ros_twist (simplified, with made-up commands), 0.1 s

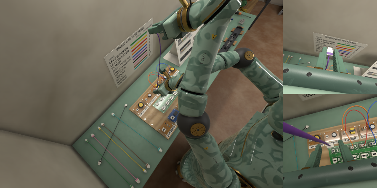R 618 89 214, 54 10 -84, 18 -98 0, 44. L 659 94 583, 83 14 -54, 17 -99 0, 17. Base. Camera 357 392 869, 40 -28 -87, -66 -75 -6

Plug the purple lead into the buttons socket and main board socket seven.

right_twist: {linear: {x: 0.000, y: 0.000, z: 0.000}, angular: {x: 0.00, y: 0.00, z: 0.00}}
right_gripper: {position: 0.004}
left_twist: {linear: {x: 0.000, y: 0.000, z: 0.000}, angular: {x: 0.00, y: 0.00, z: 0.00}}
left_gripper: {position: 0.000}
cmd_vel: {linear: {x: 0.000, y: 0.000}, angular: {z: 0.00}}
